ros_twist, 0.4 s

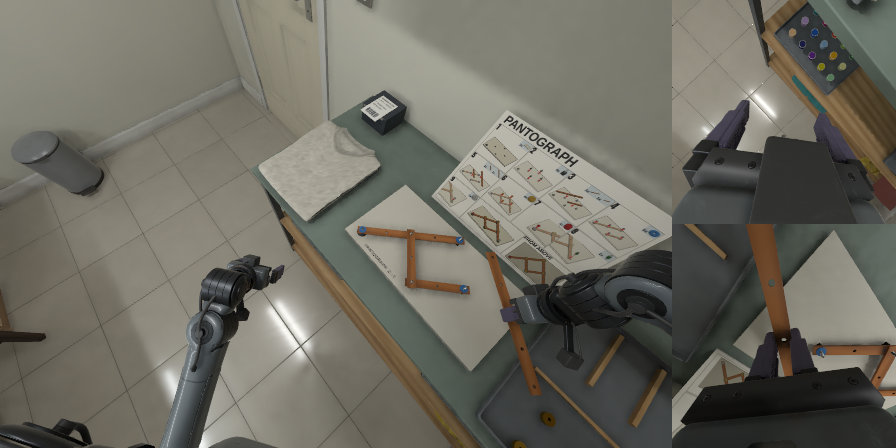R 373 -371 100, -1 -1 -100, -27 96 -1, 21. L 369 260 16, 47 2 -88, 1 -100 -2, 94. Base. Camera 220 14 718, 42 10 -90, 23 -97 0

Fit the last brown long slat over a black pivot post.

right_twist: {linear: {x: 0.104, y: 0.158, z: -0.007}, angular: {x: 0.01, y: -0.01, z: -0.28}}
right_gripper: {position: 0.000}
left_twist: {linear: {x: 0.000, y: 0.000, z: 0.000}, angular: {x: 0.00, y: 0.00, z: 0.00}}
left_gripper: {position: 0.094}
cmd_vel: {linear: {x: 0.000, y: 0.000}, angular: {z: 0.000}}
